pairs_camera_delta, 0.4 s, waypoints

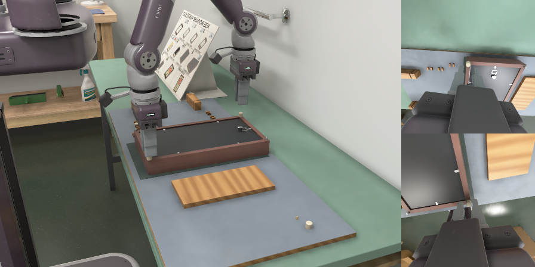R -123 36 935, 1 90 44, 33 41 -85, 22. L 120 -103 1160, 0 90 43, 22 42 -88, 22. Base. Camera 524, 0 -90 -44

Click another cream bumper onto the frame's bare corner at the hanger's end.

R: position x=+63 y=-5 z=-44 rotation rx=+0.1 ry=-0.2 rz=+0.5 grip=+2 | L: position x=+0 y=+0 z=+0 rotation rx=+0.1 ry=+0.0 rz=+0.0 | base forward=+0 left=+0 turn_left=+0.0
